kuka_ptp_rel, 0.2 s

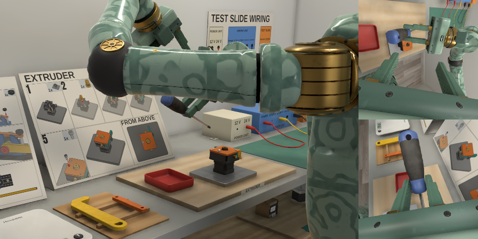R joints 69 26 -51 93 -118 79 -59, 559 0 186, 15 77 -62, 99 -9 12, 26. L joints 96 37 -61 91 -97 96 12, 529 80 319, 1 -69 -72, -25 -70 67, 70. Torso joints 288. Base. Camera -304 951 450, 66 -71 -22, -73 -69 4

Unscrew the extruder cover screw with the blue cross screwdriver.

R: PTP_REL {A1 -5.17, A2 2.25, A3 5.48, A4 6.90, A5 2.37, A6 -4.93, A7 2.66}
R: GRIP(0.0)
L: PTP_REL {A1 -0.01, A2 -0.04, A3 -0.03, A4 -0.12, A5 0.00, A6 0.01, A7 -0.09}
